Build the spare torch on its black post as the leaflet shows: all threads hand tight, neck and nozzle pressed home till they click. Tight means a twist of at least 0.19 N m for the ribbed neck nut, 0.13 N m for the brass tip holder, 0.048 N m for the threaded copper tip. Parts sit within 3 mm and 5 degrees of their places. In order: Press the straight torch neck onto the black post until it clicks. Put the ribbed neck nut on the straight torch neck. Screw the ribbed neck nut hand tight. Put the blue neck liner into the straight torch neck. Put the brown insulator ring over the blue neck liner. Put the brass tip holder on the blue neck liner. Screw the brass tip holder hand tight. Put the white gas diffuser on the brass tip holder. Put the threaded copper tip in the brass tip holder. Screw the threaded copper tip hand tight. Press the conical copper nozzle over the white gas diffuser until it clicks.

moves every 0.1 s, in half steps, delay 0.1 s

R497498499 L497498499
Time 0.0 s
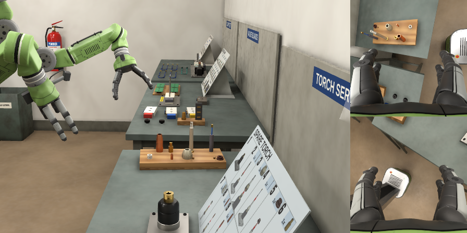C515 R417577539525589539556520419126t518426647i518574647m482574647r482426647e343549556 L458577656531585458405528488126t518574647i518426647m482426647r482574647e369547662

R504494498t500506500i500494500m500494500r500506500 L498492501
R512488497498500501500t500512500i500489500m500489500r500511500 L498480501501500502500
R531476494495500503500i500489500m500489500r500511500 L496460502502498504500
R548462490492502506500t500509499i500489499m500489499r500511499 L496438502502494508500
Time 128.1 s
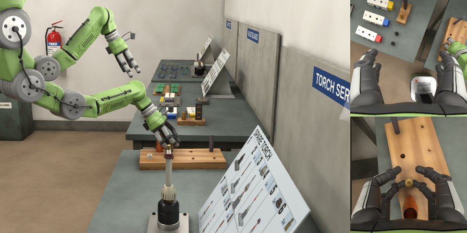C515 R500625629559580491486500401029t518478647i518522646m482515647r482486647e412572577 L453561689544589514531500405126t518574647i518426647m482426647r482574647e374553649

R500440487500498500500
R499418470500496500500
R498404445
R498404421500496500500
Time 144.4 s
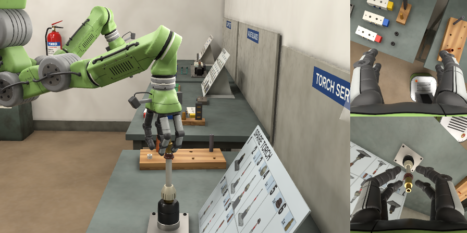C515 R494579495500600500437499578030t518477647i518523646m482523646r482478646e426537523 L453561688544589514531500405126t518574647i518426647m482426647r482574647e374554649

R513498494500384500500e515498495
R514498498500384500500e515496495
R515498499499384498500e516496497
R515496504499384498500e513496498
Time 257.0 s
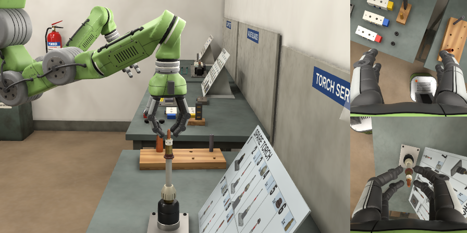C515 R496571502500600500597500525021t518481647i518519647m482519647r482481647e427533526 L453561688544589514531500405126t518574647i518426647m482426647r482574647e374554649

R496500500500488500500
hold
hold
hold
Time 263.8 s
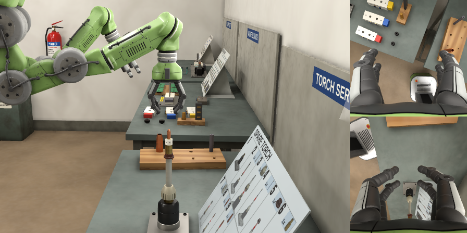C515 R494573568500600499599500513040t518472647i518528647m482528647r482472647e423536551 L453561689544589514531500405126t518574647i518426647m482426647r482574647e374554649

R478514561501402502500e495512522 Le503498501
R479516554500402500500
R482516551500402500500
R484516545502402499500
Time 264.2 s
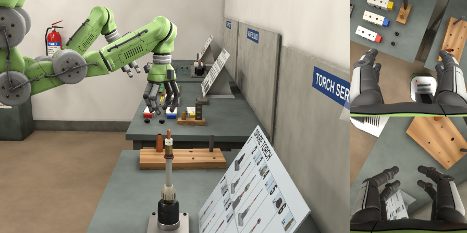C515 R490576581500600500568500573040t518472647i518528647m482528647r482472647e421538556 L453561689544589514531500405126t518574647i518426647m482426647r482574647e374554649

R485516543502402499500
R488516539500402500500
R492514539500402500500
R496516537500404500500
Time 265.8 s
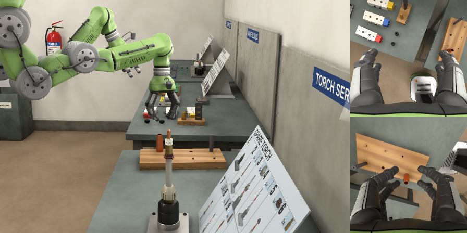C515 R490592615504599491410500456040t518472647i518528647m482528647r482472647e425533574 L453561689544589514531500405126t518574647i518426647m482426647r482574647e374554649

R497520541480406476500
R495522540485408474500
R493526537489408472500
R490528531494408469500
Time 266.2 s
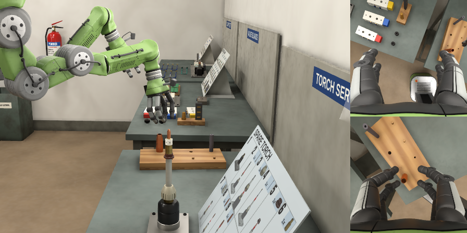C515 R491596624527595487457500410040t518472647i518528647m482528647r482472647e419537578 L453561689544589514531500405126t518574647i518426647m482426647r482574647e374554649

R491532527499408470500
R490534520504414471500
R491532513506424475500
R494526505507446483500
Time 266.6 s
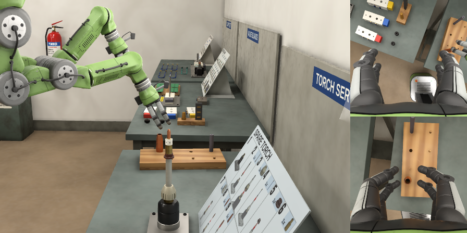C515 R490602631548587509520499402040t518472647i518528647m482528647r482472647e407547569 L453561689544589514531500405126t518574647i518426647m482426647r482574647e374554649

R496518502506466490500
R499508498506484495500
R499504498503494496500
hold
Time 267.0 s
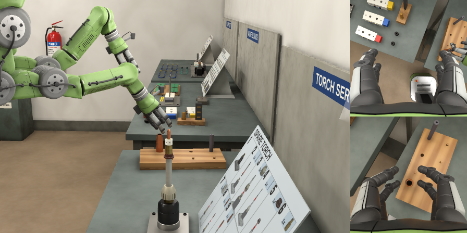C515 R489606633550582526546500411040t518472647i518528647m482528647r482472647e403551562 L453561689544589514531500405126t518574647i518426647m482426647r482574647e374554649

hold
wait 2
R498498496
R499500494
hold
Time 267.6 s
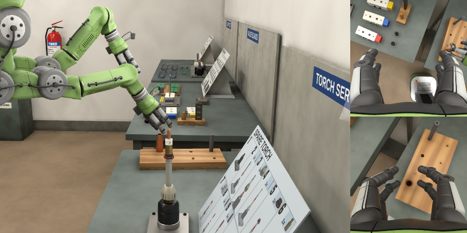C515 R489607632551582527547500412040t518472647i518528647m482528647r482472647e402552562 L453561689544589514531500405126t518574647i518426647m482426647r482574647e374554649

hold
hold
R497506499
R497516499e503514501
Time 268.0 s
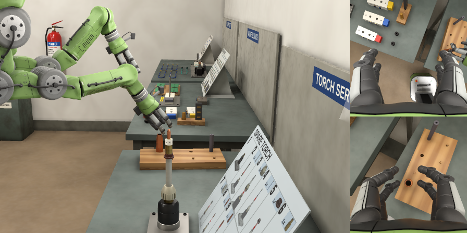C515 R489607632551582527547500412040t518472647i518528647m482528647r482472647e402552561 L453561689544589514531500405126t518574647i518426647m482426647r482574647e374554649

R497530499
R497540499
R498544501
R497540499
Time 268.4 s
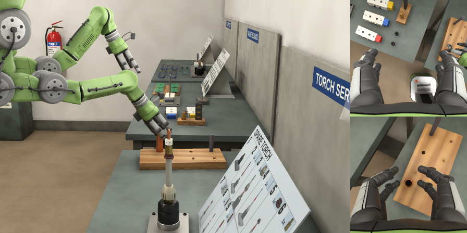C515 R489614632551582526546500411040t518472647i518528647m482528647r482472647e402555562 L453561689544589514531500405126t518574647i518426647m482426647r482574647e375554649

R499528498
R498518496
R499508498
hold
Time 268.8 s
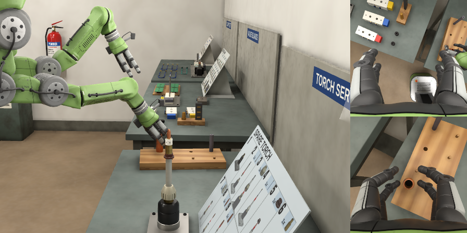C515 R489619632551582526547500411040t518472647i518528647m482528647r482472647e403557562 L453561689544589514531500405126t518574647i518426647m482426647r482574647e374554649

hold
hold
Rt500517500i500491501m500491501r500509501
Rm500485497r500515497
Rt500517500i500491502m500485497r500516497
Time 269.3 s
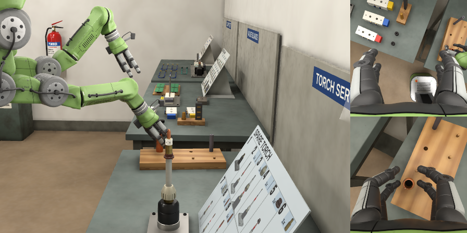C515 R489620632551582527547500411029t518479647i518525647m482525647r482475647e403558562 L453561689544589514531500405126t518574647i518426647m482426647r482574647e374554649

Ri500489499m500484495r500516495
Ri500488499m500484495r500516495
Ri500490498m500483493r500517493
Rm500484494
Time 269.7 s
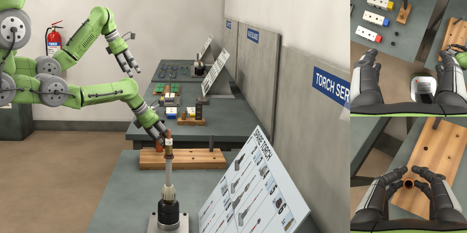C515 R489620632551582527547500411005t518491647i518512647m482518646r482482646e403558562 L453561689544589514531500405126t518574647i518426647m482426647r482574647e374554649

hold
hold
Rt500503500i500498500m500501501r500499501
R497498499500502500500t500508496i500490495m500490497r500509497e501506502
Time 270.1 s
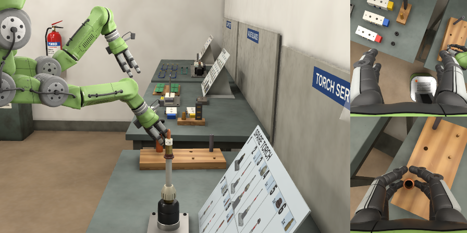C515 R489620632551582527547500411001t518492647i518508647m482518646r482482646e403558562 L453561689544589514531500405126t518574647i518426647m482426647r482574647e374554649

Rt500517491i500477487m500476490r500523490e501512502 Le503500501
R499500498500504500500t500525484i500466476m500463479r500537479
R499498498t500525483i500464474m500461476r500539477
R499496498i500465475m500461477
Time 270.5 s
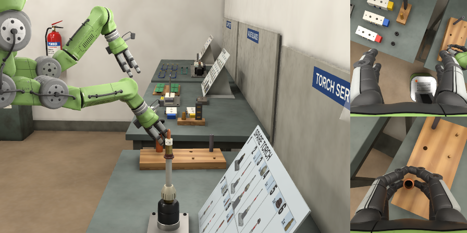C515 R489620632551582525545500411000t518496645i518505645m482517646r482482646e402559562 L453561689544589514531500405126t518574647i518426647m482426647r482574647e375554649

R497484499500498500500t500524484
R498470496500496500500
R499442489500498500500
R499420480500504500500
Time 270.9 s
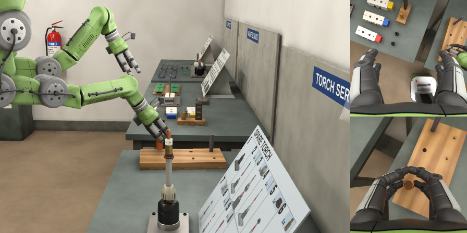C515 R489616632551582526546500411000t518496645i518505645m482517646r482482646e402558562 L453561689544589514531500405126t518574647i518426647m482426647r482574647e375554649

R503400461500510500500
R506398437500514500500
R507402417500516500500
R506412406498518501500
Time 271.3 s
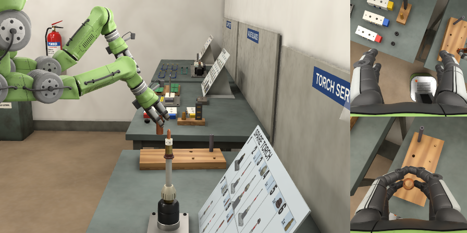C515 R490597623553582523540500408000t518496645i518505645m482517646r482482646e400554558 L453561689544589514531500405126t518574647i518426647m482426647r482574647e375554649

R508420396499518503500
R508426392498516501500
R508434387498516501500
R509440385498518501500
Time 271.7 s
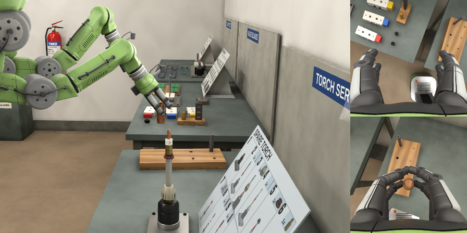C515 R492581602555582517530500405000t518496645i518505645m482517646r482482646e397557552 L453561689544589514531500405126t518574647i518426647m482426647r482574647e375554649

R510444382498518501500
R509448380498518501500
R508450378498518501500
R508454377498518501500
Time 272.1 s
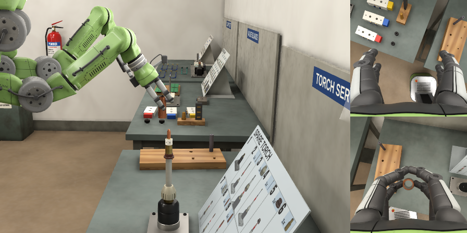C515 R494570579556582511518501402000t518496645i518505645m482517646r482482646e397558548 L453561689544589514531500405126t518574647i518426647m482426647r482574647e375554649

R508456377498518501500
R509458376498518501500
R509460376498518501500
R509466374498518501500
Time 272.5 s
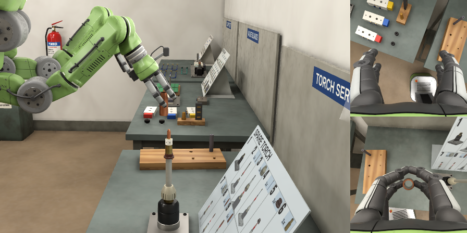C515 R496562554557582504507501400000t518496645i518505645m482517646r482482646e399557544 L453561689544589514531500405126t518574647i518426647m482426647r482574647e375554649

R508468372500518500500
R508470372500518500500
R508472372497518499500
R509476374497520499500
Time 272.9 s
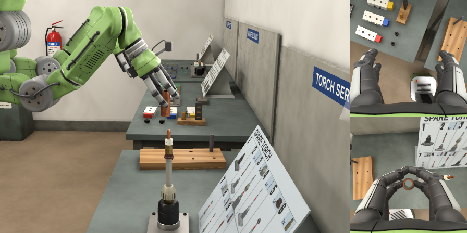C515 R498556528557582498495501400000t518496645i518505645m482517646r482482646e405555539 L453561689544589514531500405126t518574647i518426647m482426647r482574647e375554649

R508482381497520499500
R506488393498518501500
R503496410498518501500
R502504430499516498500
